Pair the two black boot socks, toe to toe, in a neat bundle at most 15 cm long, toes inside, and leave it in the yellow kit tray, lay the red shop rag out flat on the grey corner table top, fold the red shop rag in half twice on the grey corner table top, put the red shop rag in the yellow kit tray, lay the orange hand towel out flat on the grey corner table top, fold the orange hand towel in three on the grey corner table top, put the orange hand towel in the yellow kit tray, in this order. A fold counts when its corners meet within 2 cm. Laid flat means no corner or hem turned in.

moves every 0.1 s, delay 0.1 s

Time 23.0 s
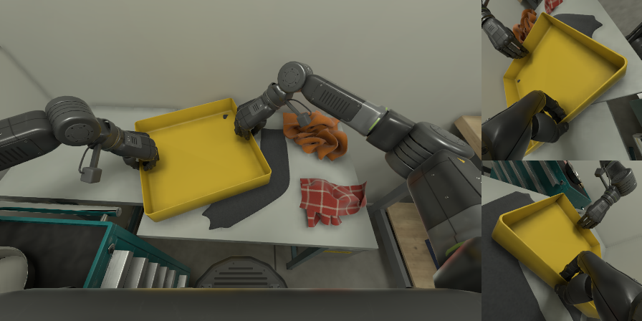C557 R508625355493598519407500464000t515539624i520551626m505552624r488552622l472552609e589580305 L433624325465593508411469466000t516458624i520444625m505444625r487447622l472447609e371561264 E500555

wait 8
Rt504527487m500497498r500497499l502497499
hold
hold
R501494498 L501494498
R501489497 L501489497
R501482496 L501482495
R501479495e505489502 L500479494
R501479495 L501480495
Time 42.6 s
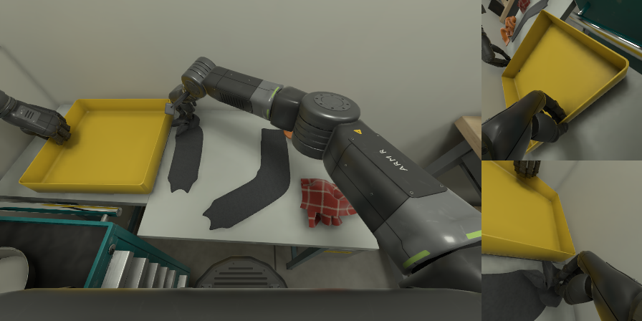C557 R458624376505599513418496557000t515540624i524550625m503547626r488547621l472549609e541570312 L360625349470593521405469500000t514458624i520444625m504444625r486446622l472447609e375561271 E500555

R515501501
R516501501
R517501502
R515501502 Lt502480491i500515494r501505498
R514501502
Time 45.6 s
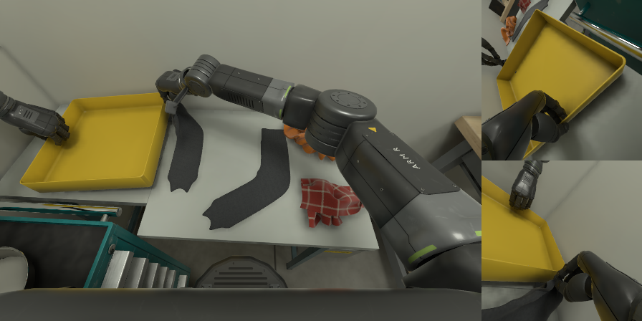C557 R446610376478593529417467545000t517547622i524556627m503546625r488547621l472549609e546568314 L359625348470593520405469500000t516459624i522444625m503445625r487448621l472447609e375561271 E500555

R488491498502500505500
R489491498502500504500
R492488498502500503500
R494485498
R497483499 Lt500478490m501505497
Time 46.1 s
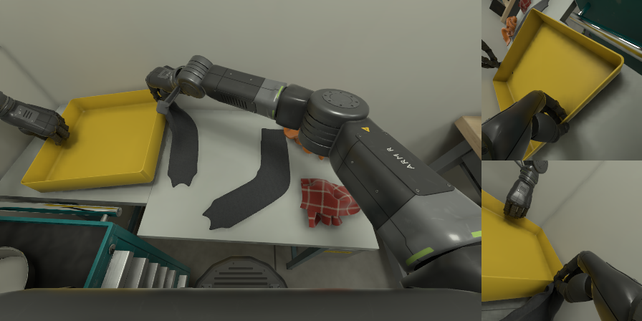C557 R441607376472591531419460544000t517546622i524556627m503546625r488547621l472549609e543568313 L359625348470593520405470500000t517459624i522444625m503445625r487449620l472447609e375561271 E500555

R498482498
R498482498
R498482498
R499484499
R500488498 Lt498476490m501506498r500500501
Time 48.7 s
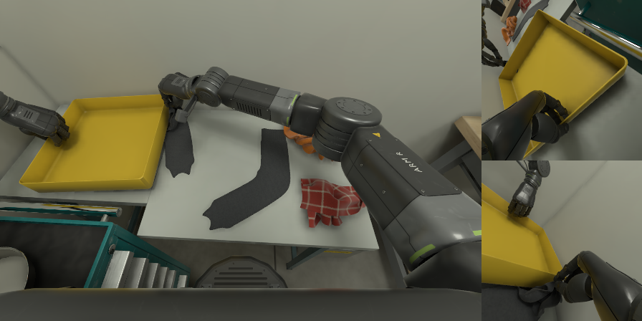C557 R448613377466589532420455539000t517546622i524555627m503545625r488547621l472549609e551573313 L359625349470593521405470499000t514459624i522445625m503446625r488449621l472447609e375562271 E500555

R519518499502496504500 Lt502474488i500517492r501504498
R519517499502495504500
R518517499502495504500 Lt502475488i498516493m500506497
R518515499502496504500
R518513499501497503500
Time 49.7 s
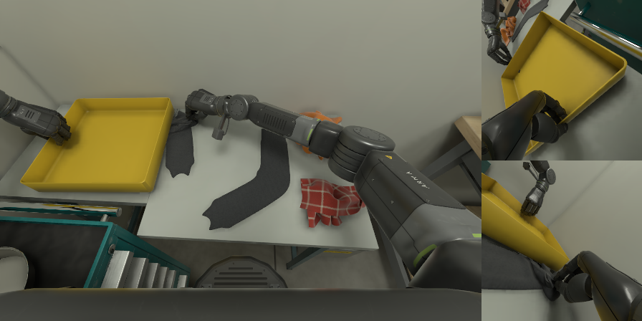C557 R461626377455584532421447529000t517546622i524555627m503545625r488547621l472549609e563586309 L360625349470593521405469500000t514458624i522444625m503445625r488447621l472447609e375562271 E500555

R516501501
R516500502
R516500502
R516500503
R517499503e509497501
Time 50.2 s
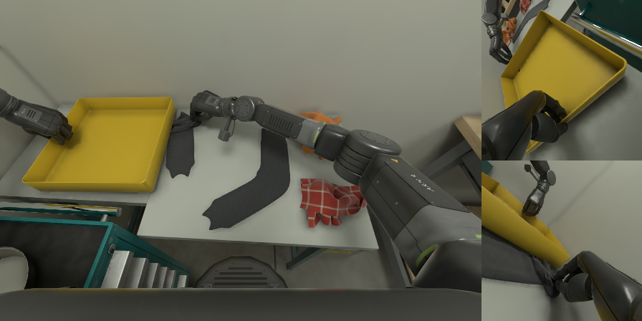C557 R464627376455584531421446529000t517548622i525557628m503545624r488547621l472549609e566588308 L361625349471593521405470501000t514457623i522443625m503443625r488446621l472447609e375562271 E500555

R517499504e510496501 Lt504478490i497518492r501507497
R518499504 Lt505472485i497517493m501509496r500504498
R518499504t501519489
R518499504
R517499505
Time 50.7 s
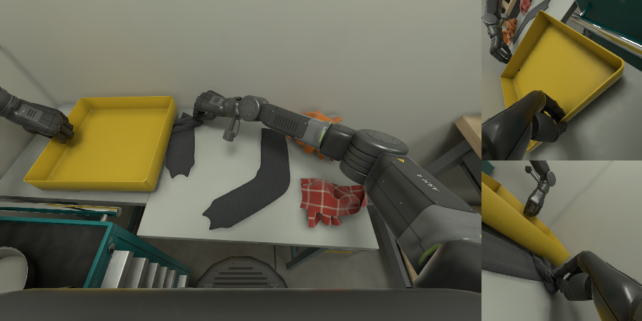C557 R467626376455584531421446529000t518552620i526561628m504542623r488547621l472549609e569587308 L361624349471593521405470501000t513455623i519441626m503441626r486444622l472447609e375562271 E500555

R516499505i492468487 Li501520492r502505498
R515499505m501497498
hold
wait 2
R512497505
R511494505
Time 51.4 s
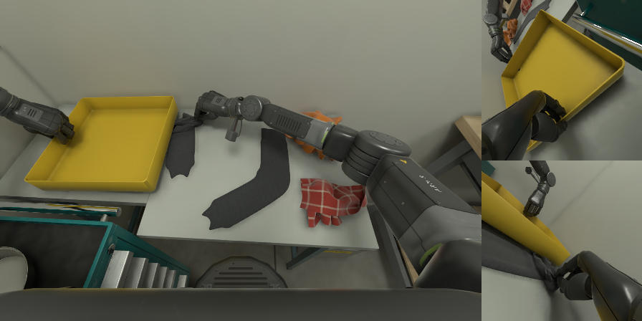C557 R469626376455584531421446529000t518554619i526563629m504542622r488547621l472549609e570588307 L362624350471593522404471501000t514454622i522440626m503440626r488443622l473447609e375562271 E500555

R509489505
R507487505
R506485504
R505484504
R504484504500502499500
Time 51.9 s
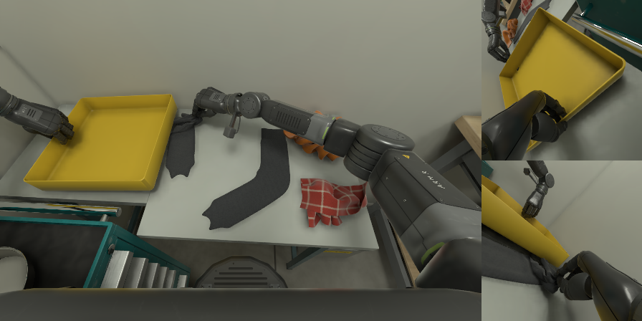C557 R467622376455584531421446529000t518554619i526562629m504542622r488547621l472549609e571584309 L361624350471593521404471501000t514455622i522440626m503440626r488443622l473447609e375562271 E500555

R501483503
R498482503500503498500e497474509
R495481502e495471510
R494481502500504498500e493473509 Lt504474486r500504498
R493482501e492482506
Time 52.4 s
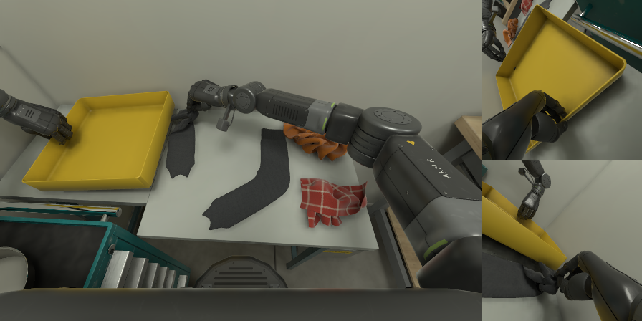C557 R464616376457584532421448531000t518554619i526561628m504542622r488547621l472549609e569576312 L360624349471593521404471500000t515455623i522440626m503441626r488444622l473447609e375562271 E500555

R492481501500503499500t501515491
R491481501500503499500
R490481500500503499500 Lr501502499
R489481500500503499500
R488483500500503499500
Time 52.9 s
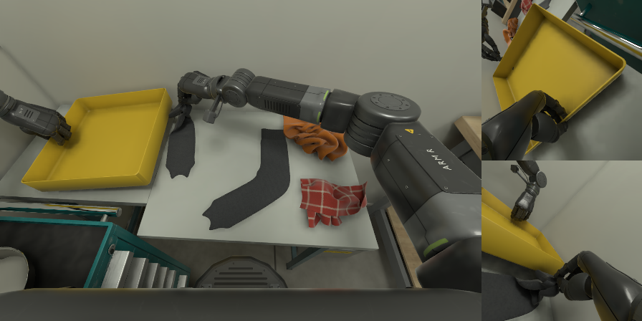C557 R459609376460585533421449534000t518554619i525560628m504542622r488547621l472549609e565570314 L360624349471593521404471500000t515456623i522441626m503441626r488444621l473447609e375562271 E500555

R486484499
R485486499500502499500
R484486499500502499500 Lr500501500
R484486499500502499500
R484487499500502499500
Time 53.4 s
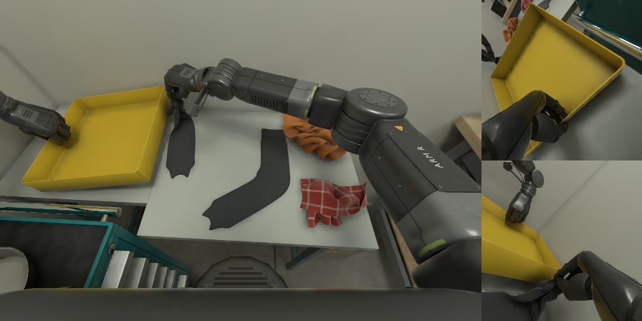C557 R451604376463587533421451537000t517553620i525560628m504542622r488547621l472549609e557568315 L359625349471593521404470500001t516457623i522441626m503441626r488445621l473447609e375562271 E500555

R484488499
R483488498500501499500
R486489498
R490491498500501500500 Lt502472485i497519492m501510496r500502499
hold
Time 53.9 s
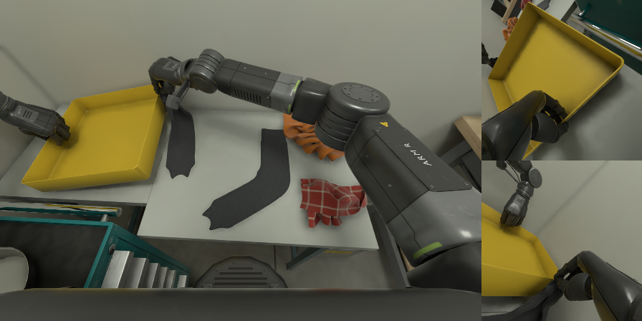C557 R444600376465587533421453539000t517553620i525559628m504541622r488547621l472549609e550566315 L359625349471593521404470499001t516457623i523441626m503442626r488445621l473447609e375562271 E500555

R499496498
R501497498500500500500
hold
hold
hold
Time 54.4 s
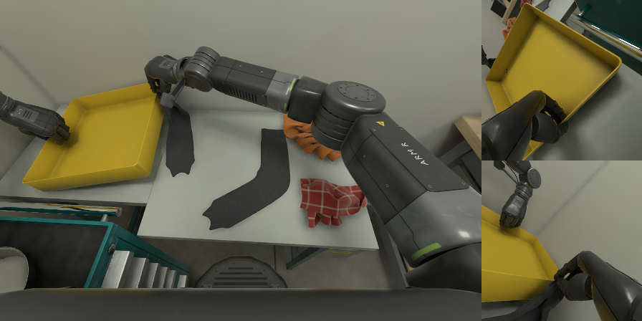C557 R442599376465588533421453540000t517553620i525559628m504541622r488547621l472549609e549566315 L359625348471593520404470500001t515457623i519441626m503441626r488446620l473447609e375562271 E500555

hold
Lt502471485
hold
R502500499
R502504499
R503510499
R503514498e499506499
R503517498e499507498
R504518498
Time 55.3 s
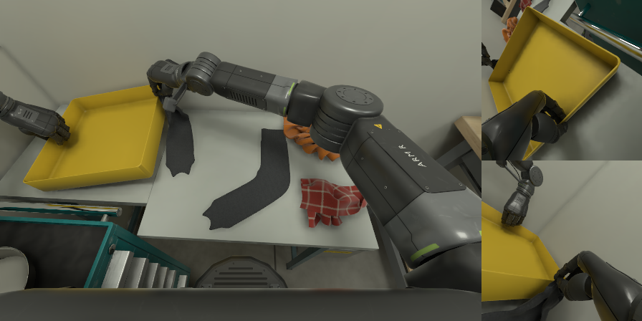C557 R443603376465588533421453540000t517553620i525559628m504541622r488547621l472549609e549567314 L359625348471593520405470500000t514457623i519441625m503442626r488446620l473447609e375562271 E500555

R503518498
R503518498
R503515499
R503512499
R502506498 Lt502472485i501518493
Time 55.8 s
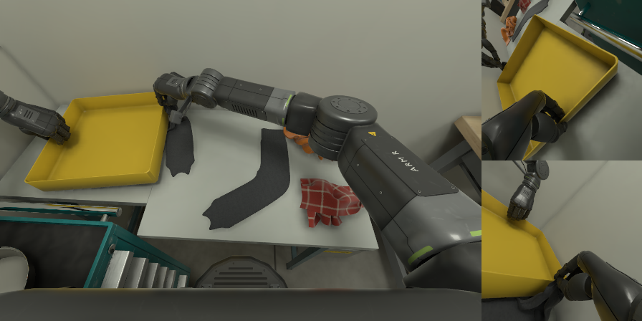C557 R444612376465588533421453540000t517553620i525559628m504541622r488547621l472549609e548572313 L359625349470593520405469500000t514456623i519441625m504443626r488446620l473447609e375561271 E500555

hold
hold
hold
hold
R505501499 Lt501476488i500515495m501507497
R509504500 L500500499500500500500t500489496i500506498m500503499r500501500
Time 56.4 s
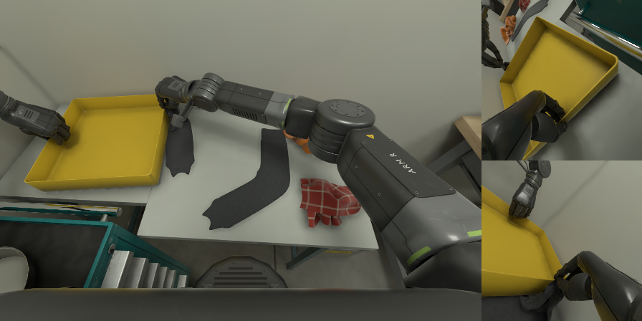C557 R444614376465588533421453540000t517553620i525559628m504541622r488547621l472549609e548573313 L359625349469593520405469499000t514456623i521441626m504443625r488446620l473447609e375561271 E500555

R512506500 Lt500501500i499500500m500499500r500499500
R511505499 Li499499500l500499500
R508503499 Lt500501500i500498500m500498500r500498500l500497500
R504500499 Lt500502500i500498500m500498500r500497500l500496500
Lt500505500i500496500m500495500r500495500l500494500
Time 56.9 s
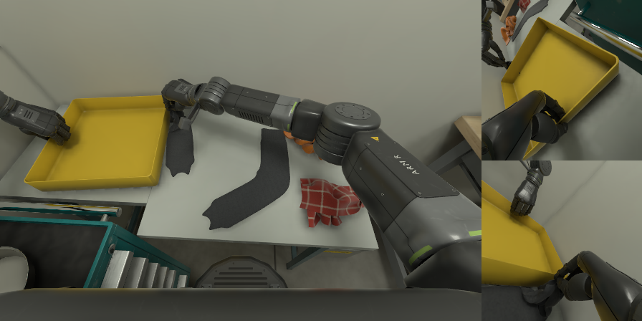C557 R448617376465587533421453540000t517553620i525559628m504541622r488547621l472549609e552575313 L359625349470593520405469499003t514458623i521439626m504441626r488445620l473446609e375562271 E500555

Lt500514500i500490499m500490499r500491501l500490500
Lt501519501i500485499m500487500r500488501l500484500
Lt501517501i500489500m500489500r500490501l500488501
Li500496500m500494500r500490500l500489500
hold
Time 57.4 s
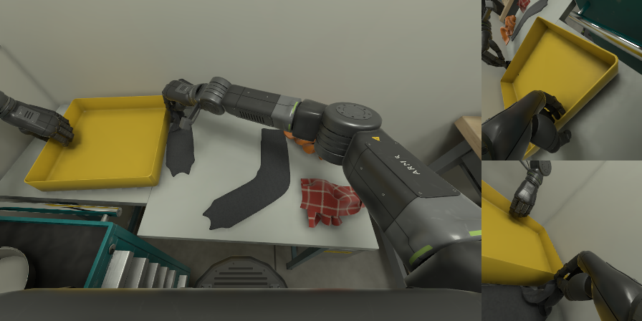C557 R448617376465588533421453540000t517553620i525559628m504541622r488547621l472549609e552575313 L359625349469593520405469500035t515476624i521425625m504427625r488432621l473429610e375562271 E500555

hold
L502491498t500501500
L502483498
L501473499
L501468499
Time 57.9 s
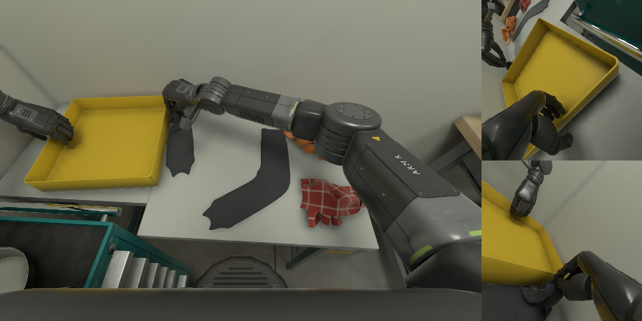C557 R448617376465588533421453540000t517553620i525559628m504541622r488547621l472549609e552575313 L359623348470593520405469500040t515480624i521425625m504425625r488425621l473424609e375561270 E500555

L501470499
L501477498
L501486499
hold
hold
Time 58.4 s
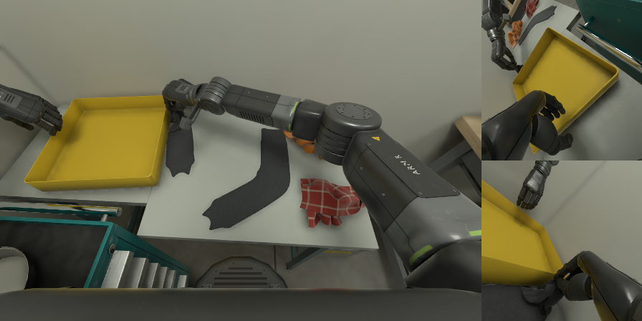C557 R448617376465588533421453540000t517553620i525559628m504541622r488547621l472549609e552575313 L359611349469593520405469499040t515480624i521425625m504425625r488425621l473424609e374557270 E500555

hold
hold
L508498500500498498500t500497500i500502500m500503500r500502500l500502500
L516498502500496497500t500495500i500505500m500505500r500504500l500504500
L527498504500491494500r500504500l500505500
L536498506501488492500t500496500i500505500m500505500r500504500l500504500e497500495
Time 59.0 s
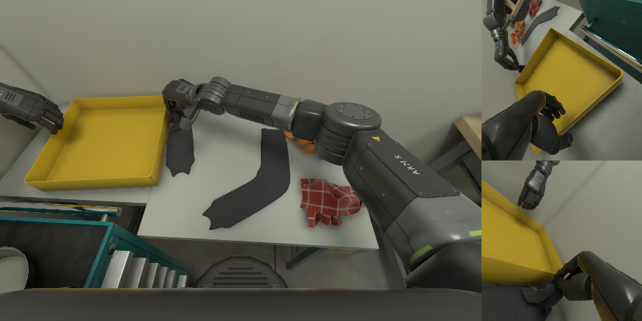C557 R448617376465588533421453540000t517553620i525559628m504541622r488547621l472549609e552575313 L361611349471594520404471497035t515478624i521428625m504428625r488427621l473425609e374558270 E500555

L544497507501485490500t500496500i500505500m500505500r500504500l500505500e497501493
L547497508500485489500m500505500r500504500l500505500e498500495
L548497508500484489500t500496500i500505500m500505500r500504500l500505500
L548498508500484489500t500496500i500505500m500505500r500504500l500505500
L547497508501484489500t500496500i500505500m500505500r500504500l500505500
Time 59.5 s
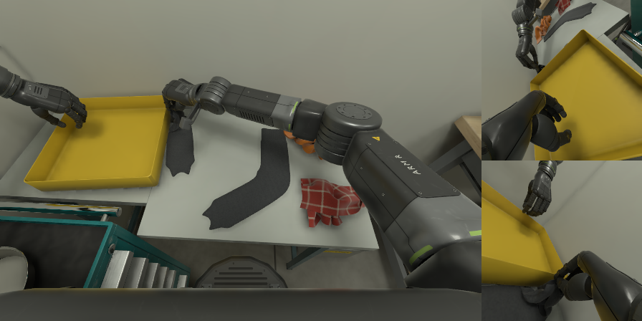C557 R448616376465588533421453540000t517553620i525559628m504541622r488547621l472549609e552575313 L383610353483598514405487473021t515472624i521436625m504436625r488434621l473434609e373558267 E500555

L547499508501484489500t500496500i500505500m500505500r500504500l500505500
L545503508501484489500t500496500i500505500m500505500r500504500l500505500
L543506508501484490500t500496500i500505500m500505500r500504500l500505500
L540510507501484491500t500496500i500505500m500505500r500504500l500505500
L538512507502485492500t500496500i500505500m500505500r500504500l500505500
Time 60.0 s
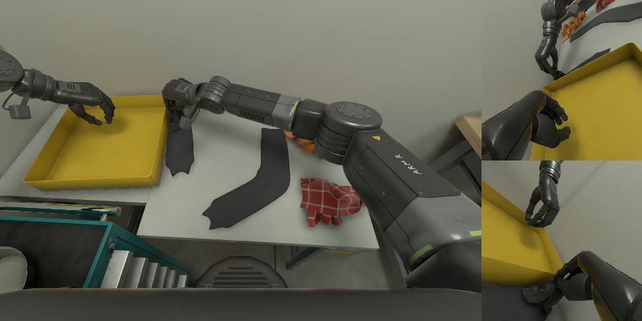C557 R448616376465588533421453540000t517553620i525559628m504541622r488547621l472549609e552575313 L403612357495599512413502450008t515466624i521443625m504443625r488440621l473441609e373559266 E500555

L536513507502486493500t500496500i500505500m500505500r500504500l500505500
L534512507502486493500t500495500i500504500r500504500
L527509505501489494500t500495500r500504500e502501503
L519506503501492496500t500495500r500504500
L510502501t500493497i500505498m500502499
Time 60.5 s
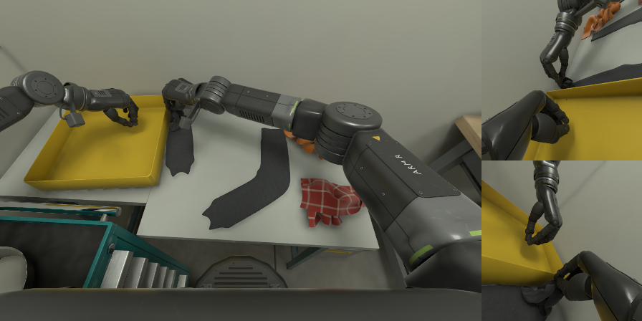C557 R448616376465588533421453540000t517553620i525559628m504541622r488547621l472549609e552575313 L419618361504599514428512432000t515460625i521448626m504450625r488446621l473447609e374562267 E500555

Lt501486494i500509496m501504498
Lt503478490i499514494m501506497
Lt504470485i498518492m501507496
hold
hold
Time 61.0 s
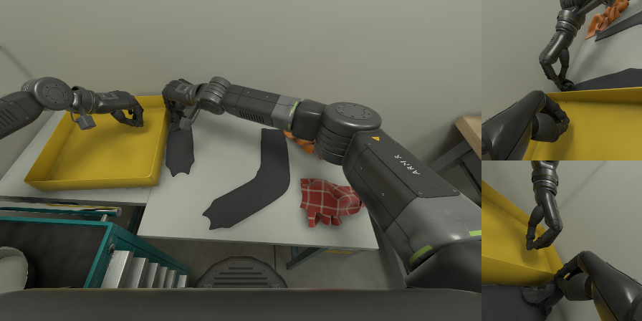C557 R448617376465588533421453540000t517553620i525559628m504541622r488547621l472549609e552575313 L421619362505599515430514430000t514454623i522449626m504451625r488449621l473447609e374562268 E500555

L503501500i498519491
L507505503t504476487i498518491
L513511506t504480490i498516493m500506497
L516516508t504478489
R500498499 L515517507t505475486i496518492m501507496
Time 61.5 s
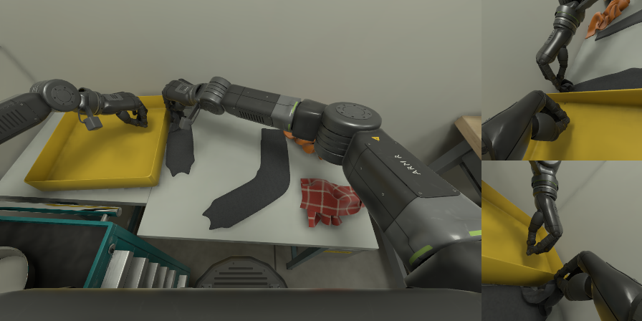C557 R448617376465588533421453540000t517553620i525559628m504541622r488547621l472549609e552575313 L424622364505599515430514430000t515452622i525451625m504451625r488449621l473447609e375563270 E500555

R499497499 L512515505t504481489i494511494m501507496
R496495498 L507511502t502494497i495504498m501503498
R495494498 L503509500t503482490i495512494m500507496
R493493498 L501505499
R493493498 L501502499i497514493m501508496
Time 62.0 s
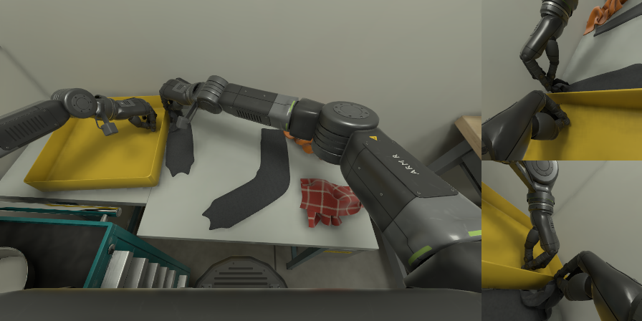C557 R446616376465588533421453540000t517553620i525559628m504541622r488547621l472549609e550575313 L427629366505599514430514430000t514446620i523453625m504450625r488449621l473447609e378567274 E500555

R492491498
R492490498 Lt504484491
R493490499 Lt505483490i498514493
R496490499
R498489499
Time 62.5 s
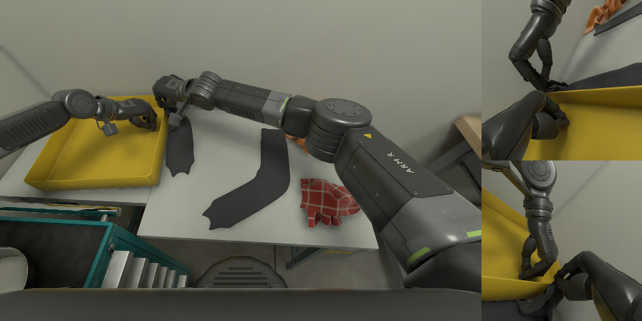C557 R442613376465588533421454540000t517553620i525559628m504541622r488547621l472549609e547573313 L428629366505599515430514430000t514446619i521453624m504450625r488449621l473447609e378567274 E500555

R499488498
R499488498
R499488498
R499488498
R500489498
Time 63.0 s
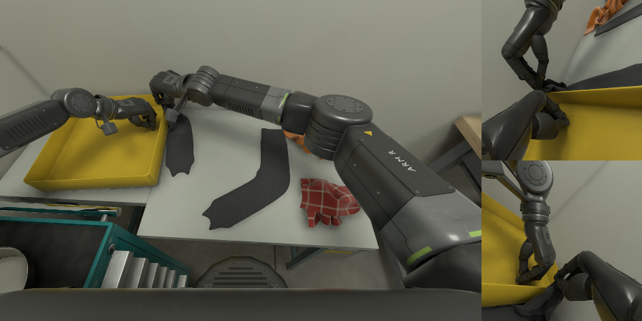C557 R441610376465588533421454540000t517552620i524558628m504541622r488547621l472549609e546571313 L428628366505599515430514430000t514446619i521453624m504450625r488449621l473447609e378567274 E500555

R500488498
R500487498
R500488498
R500489499
hold
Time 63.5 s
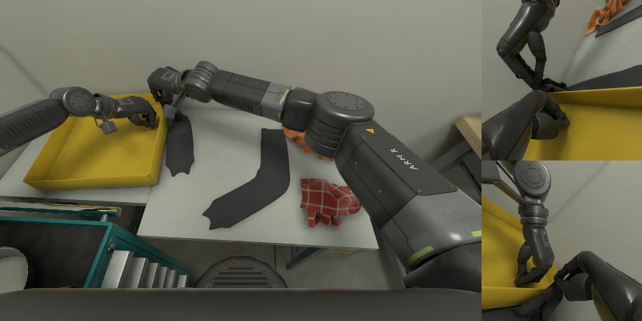C557 R441607376466588533421454540000t517551620i524557628m504541622r488547621l472549609e546570314 L428627367505599515430515430000t514446619i521454624m504450625r488449621l473447609e378566274 E500555

Rt502518489
R501493498
Re500495501
hold
hold
hold
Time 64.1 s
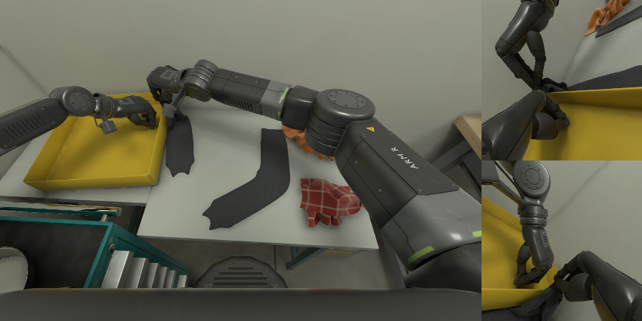C557 R441606376465588533421454540000t517551620i524557627m504540622r488547621l472549609e546569314 L428627367505599516430515430000t514446619i521454624m504450625r488449621l473447609e378566274 E500555

R503497498
R505500497
R507505496
R509509496
R511513497
R512515496500501500500
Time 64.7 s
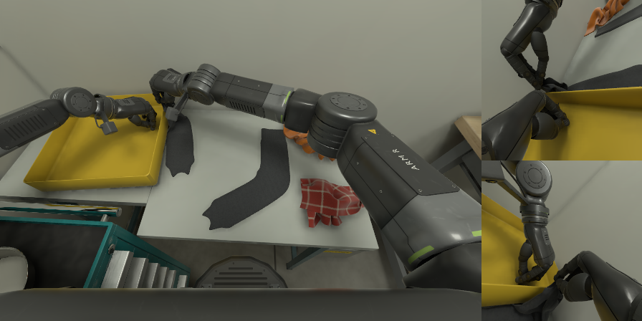C557 R443609376465587534421453539000t517551620i524557627m504540622r488547621l472549609e548571314 L428628366505599515430514430000t514446619i521453624m504450625r488449621l473447609e378567274 E500555

R511514494498504498500
R510514492496507495500
R510512491494511493500
R510512489493514491500
R509511488493516490500e490498500
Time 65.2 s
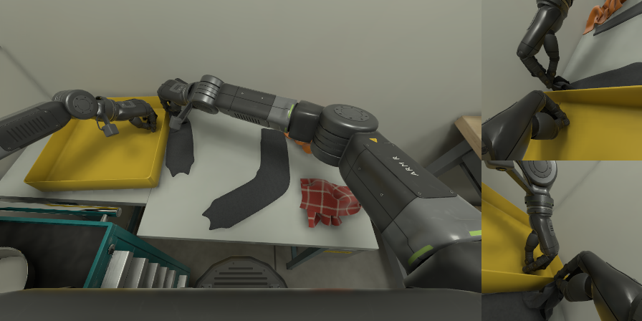C557 R447616374472590532422459548000t517551620i524557628m504540622r488547621l472549609e551576312 L428630366505599515430514430000t514445619i521453624m504450625r488449621l473447609e378567274 E500555

R509511489493516490500e488490502
R509511490493516490500e486490501
R508511490493516491500e484495499
R505512489493515492500
R503513489493514493500
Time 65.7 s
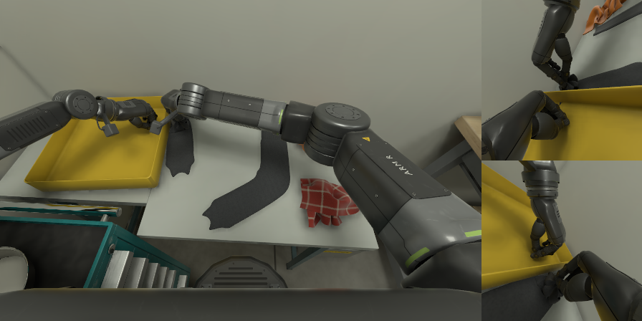C557 R452622369494596526433477570000t517551620i524557628m504540622r488547621l472549609e546575312 L428630366505599515430514430000t514445619i521453624m504450625r488449621l473447609e378567274 E500555

R502514489492513494500
R501514489493513495500
R502511491494511496500
R501508493496508497500
R501504496498504498500
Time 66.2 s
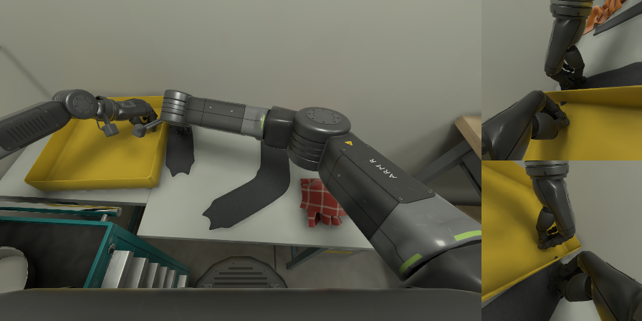C557 R453628364507599514448492585000t517551620i524557628m504541622r488547621l472549609e538576310 L428629366505599515430514430000t514445619i521453624m504450625r488449621l473447609e378567274 E500555

hold
hold
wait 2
R502500498t501515491i495478491m500499499r500501501l500501500
Rt500500498i497488495m499511502r499509502l498508501
R502500497t498478504i497507499m499529506r499520502l498520501
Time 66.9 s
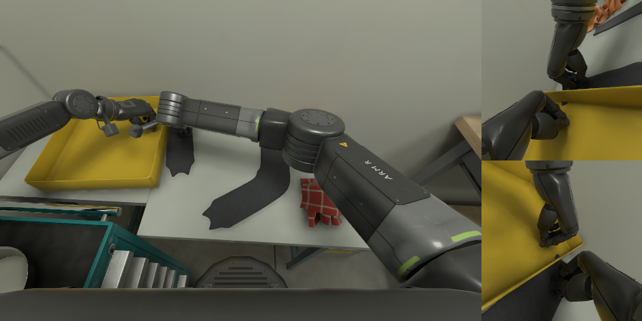C557 R453629363509599512451494587000t517551620i525557627m504541622r488548621l472549609e536576310 L428629366505599515430514430000t514445619i521453624m504450625r488449621l473447609e378567274 E500555

Rt497467505i497518499m498533505r499529501l500526500
R502500498t497462505i497518498m500532503r501521500
R502499498t499479501i497518497m502519498r501509498
Rt500494500i496512497m503513498r501502498l501505499
R502499498
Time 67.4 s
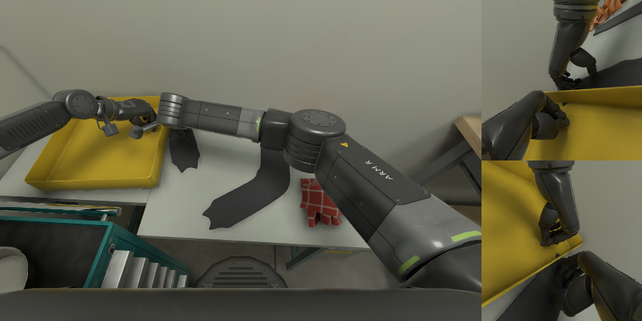C557 R453630362510599512451494587045t515516624i522576625m504576625r487576623l472576610e537576310 L428629366505599515430514430000t514445619i521453624m504450625r488449621l473447609e378567274 E500555

hold
R501499498t500501500i499500500m501500501
R501498497t500505500i500501501m500504501r500501500l500501500
Rt501516498i501494502m500498501
R502499498t502525494i501487500m500494500
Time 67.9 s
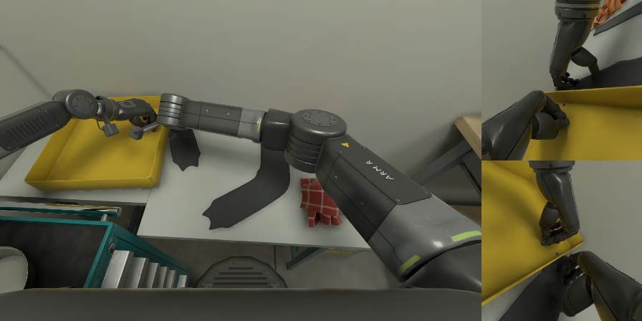C557 R454630362509599512451494587051t515518624i520583624m505584624r488577621l473579609e537576310 L428629366505599515430514430000t514445619i521453624m504450625r488449621l473447609e378567274 E500555

R502499498t502528491i500483498m500491499
Rt499486502i500499501m499494501l500499500
R502499497
Ri501508502m500500501
Ri501502500
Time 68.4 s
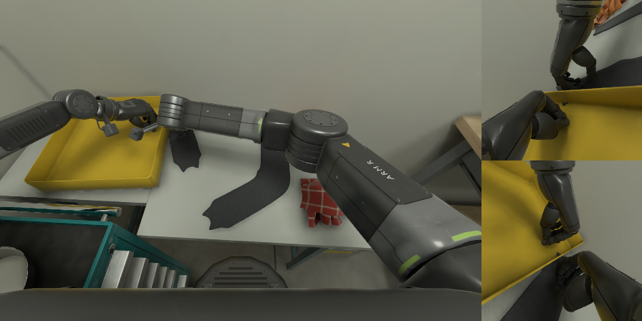C557 R454630361509599512451494587034t515526623i520574625m504576625r488577621l473579609e538577310 L428629366505599515430514430000t514445619i521453624m504450625r488449621l473447609e378567274 E500555

hold
hold
hold
R501494499
R501489499
R501482500500499500500
